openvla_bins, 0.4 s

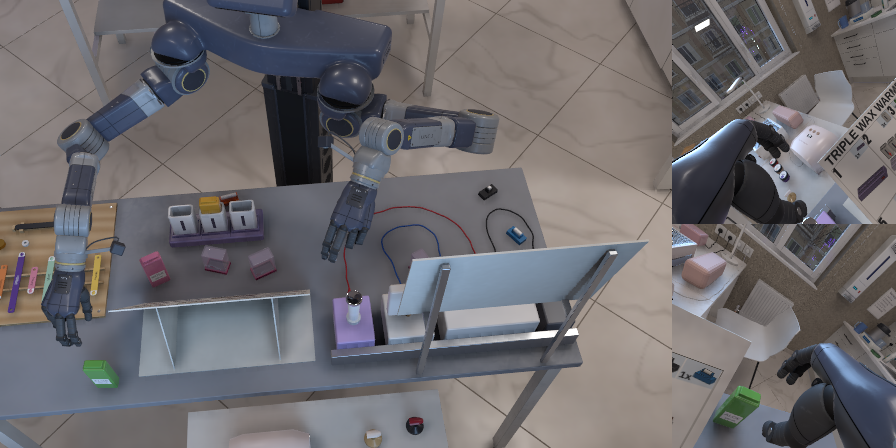R -548 224 1440, 0 76 65, -15 65 -75, 54, tips 15 12 125, 24 81 126, 7 81 125, -10 40 66, -21 39 59. L -2 40 1365, -22 73 65, 28 -59 76, 62, tips 15 -8 124, 24 -85 126, 6 -85 125, -10 -40 66, -22 -39 60. Base. Camera 1520, -1 -56 -83

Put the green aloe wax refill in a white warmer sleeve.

135 176 135 122 133 97 144 128 128 128 128 128 128 128 128 128 128 128 128 128 128 128 128 128 128 128 128 128 165 128 128 128 128 128 128 128 128 128 128 128 128 128 128 128 128 128 128
